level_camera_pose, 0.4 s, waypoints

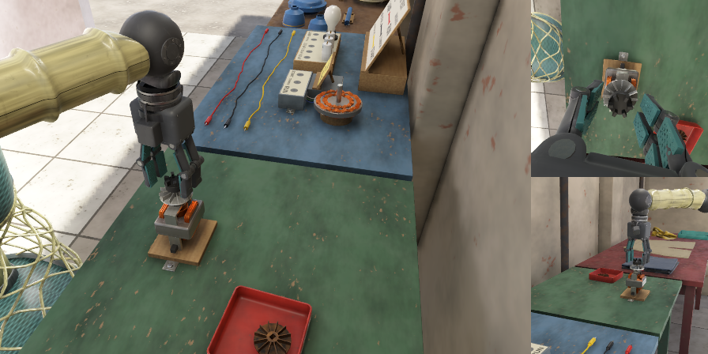R -157 450 561, -1 100 0, 92 1 -39, 58. Camera 1389, 0 63 78, 100 0 0
R461612390499600500592501461058

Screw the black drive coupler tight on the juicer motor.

R461613390499600500590501543058
